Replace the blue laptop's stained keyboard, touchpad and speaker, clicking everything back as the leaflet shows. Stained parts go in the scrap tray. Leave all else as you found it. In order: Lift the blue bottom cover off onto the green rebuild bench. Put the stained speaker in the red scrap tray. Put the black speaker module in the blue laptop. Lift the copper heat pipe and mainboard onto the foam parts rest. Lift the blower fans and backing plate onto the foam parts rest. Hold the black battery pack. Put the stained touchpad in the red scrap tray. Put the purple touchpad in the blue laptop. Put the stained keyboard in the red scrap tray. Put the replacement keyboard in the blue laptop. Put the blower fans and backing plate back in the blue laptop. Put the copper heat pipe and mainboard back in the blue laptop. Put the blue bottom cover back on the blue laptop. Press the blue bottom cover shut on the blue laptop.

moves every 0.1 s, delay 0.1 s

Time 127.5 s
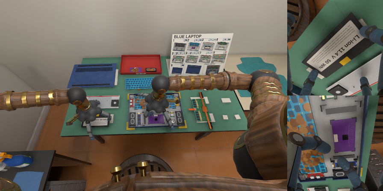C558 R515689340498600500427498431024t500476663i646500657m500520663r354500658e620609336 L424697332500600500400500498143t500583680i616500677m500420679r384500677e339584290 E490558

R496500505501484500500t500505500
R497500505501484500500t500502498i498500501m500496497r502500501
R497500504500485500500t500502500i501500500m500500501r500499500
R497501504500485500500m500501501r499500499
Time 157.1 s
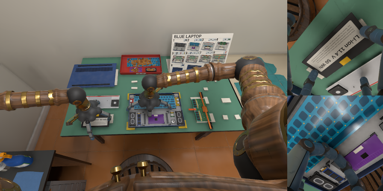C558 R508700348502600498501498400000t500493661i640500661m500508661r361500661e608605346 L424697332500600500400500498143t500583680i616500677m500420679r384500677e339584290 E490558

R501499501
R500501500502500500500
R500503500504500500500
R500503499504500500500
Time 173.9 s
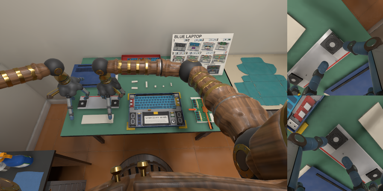C558 R450687364501600500400501499054t500463679i646500657m500537679r356500659e553616356 L395687365500600500400500499055t500537679i647500657m500463678r354500658e337578287 E490558

hold
hold
Li501500500
R503499500 L502498499i500500501
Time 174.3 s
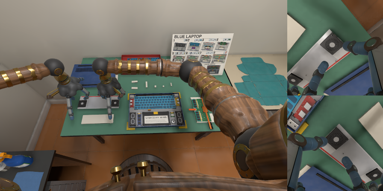C558 R450687364500600500400500498054t500463679i646500657m500537679r356500659e554616355 L395687364500600500400500499055t500537679i645500657m500463679r354500658e337578287 E490558

L503498499i500500501
hold
hold
Li501500499
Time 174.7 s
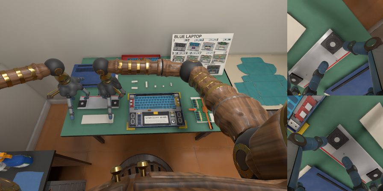C558 R450687365500600500400500498054t500463679i646500657m500537679r356500659e554617355 L395687364500600500400500499055t500537679i644500659m500463678r354500658e337578287 E490558

hold
R502506500 L501506499
R502518500 L501518500
R501523500 L501522500
R501519500 L501518500
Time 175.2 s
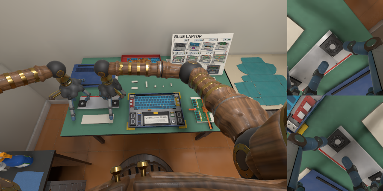C558 R450693365501600499400501498054t500463679i646500657m500537679r356500659e554619354 L395693365500600500400500499055t500537679i644500659m500463679r354500658e338582288 E490558

R501512500 L501512500
R501509499 L501508499
R501506498 L501505499
hold
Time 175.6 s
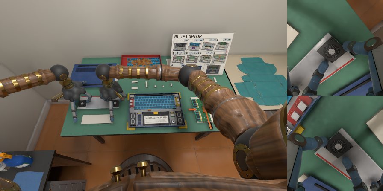C558 R450698365501600500400501498054t500463679i646500657m500537679r356500659e554621353 L395698365500600500400500499055t500537679i644500659m500463679r354500658e338585288 E490558

hold
hold
Rt500506500m500495500r498500498 Lt500495500m500504500
hold
Rt500506500m500495500 Lt500495500m500504500
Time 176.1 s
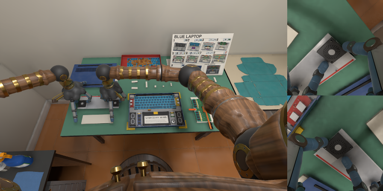C558 R450698365500600500400500498049t500466679i646500657m500535679r356500660e554622353 L395698365500600500400500499050t500535679i644500659m500464679r354500658e338585288 E490558

Rt500501500m500495500 Lt500495500m500504500
Rt500502499m500499500 Lt500495500m500504500
Rt500507497i498500502m500492497r499500499 Lt500497498i501500499m500504498
Ri495500504r501500500 Lt500496497i499500500m500508496r503500502
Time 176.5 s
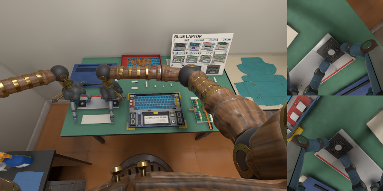C558 R450698365500600500400500498042t500469679i645500658m500531679r357500660e554622353 L395698365500600500400500499043t500530679i644500659m500467679r354500658e338585288 E490558

Ri494500505r501500501 Lt500494497i498500501m500509496r504500503
Rt500504499i494500505m500494498 Li499500501m500507498r506500505
R501500500t500503499i495500504m500494498r499500499 Lt500496499i501500499m500506498r505500504
Rt500504499i495500504m500493497r501500500 Lt500497499i501500499m500507498r506500505
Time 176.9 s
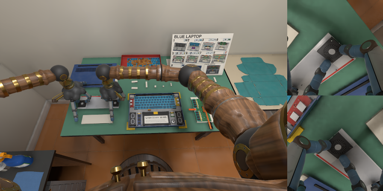C558 R450698365500600500400500498034t500474677i638500664m500528678r359500662e553621353 L395698365500600500400500499034t500526677i640500663m500472677r360500663e338585288 E490558

Rt500505498i495500504m500492496r502500501 L500499499t500496499m500508497r506500504
R501499499i495500503m500491495r505500503 Lt500495498i496500503m500509496r505500504
Rt500506497i496500503m500490495r508500505 Lt500494498i495500504m500510496r504500503
Rt500507496i496500502m500489494r507500505 Lt500494497i495500504m500511495r504500503
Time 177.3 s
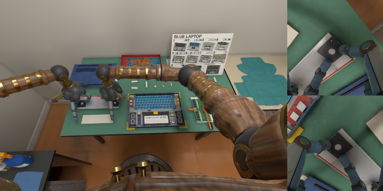C558 R450698365500600500400500498034t500474678i632500668m500528677r365500666e553621353 L395698365500600500400500499034t500526677i637500665m500472677r366500667e338585288 E490558

Rt500508496i497500502m500487494r505500504 Lt500493496i496500503m500513494
Ri497500502m500486493r504500503 Lt500492496i498500501m500514493r503500502
R502499500t500509495i497500502m500485492r504500503 Lt500491496i499500501m500515493r503500502
R503499500t500510495i496500502m500484492r504500502 L500499500t500491495i497500502m500516492r503500502
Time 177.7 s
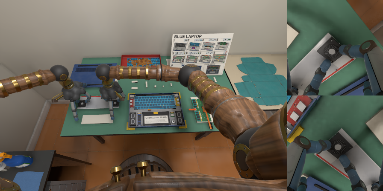C558 R450698365500600500400500498034t500474677i629500670m500528677r370500670e553621353 L395698365500600500400500499034t500526677i633500668m500472677r370500670e338585288 E490558

R503499499t500511494i496500502m500483491r504500502 L499499500
R504499499t500511494i497500502m500481490r504500502 L498499499t500489495i499500501m500518491r503500501
R504498499t500512494i497500502m500480490r503500502 L498498499t500489494i498500501m500520490
R503495499t500512494i497500502m500478489r503500502 L498495499t500488494i498500501m500521489r504500502
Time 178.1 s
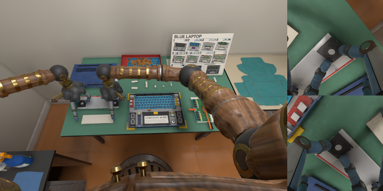C558 R451698365500600500400500499034t500476677i625500672m500529678r375500672e554622353 L395698365501600500400501499034t500524677i632500669m500471678r374500672e338585287 E490558

R503492499t500512493i496500502m500477487r503500502 L499492499i499500501m500523488r505500503
R503490500t500513493i496500502m500475486r504500502e499493504 L499490499t500488493i497500502m500524487r505500503
R502488500i496500502m500474486e499492505 L499487499t500487493m500525486r505500502e500491503
R502484500t500514492i497500502m500473485r503500501e499492505 L499483500t500486492i499500500m500526485r504500502e499488503
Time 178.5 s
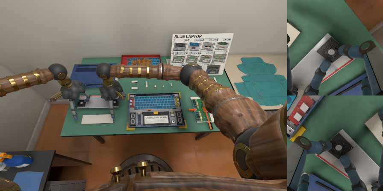C558 R451694365500600500400500499034t500476676i620500675m500530678r380500675e555620354 L395694365500600500400500499034t500524677i627500672m500471678r380500675e337582287 E490558

R503485500i497500501r504500501 L499485500i498500501m500527485r503500501
Li497500502r503500501
Ri498500501r502500501 L499497499i495500503
hold
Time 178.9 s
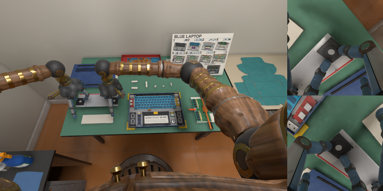C558 R451690365500600500400500498034t500476676i617500676m500530678r384500676e555618355 L395690365501600500400501499034t500524677i624500674m500471678r384500676e337580287 E490558

L499498500i499500500r501500501
R507498499 L504498500i499500500
R517498499 L513498499i498500501
R528499499 L524498499499500501500i496500502
R537499499499500500500 L534498499
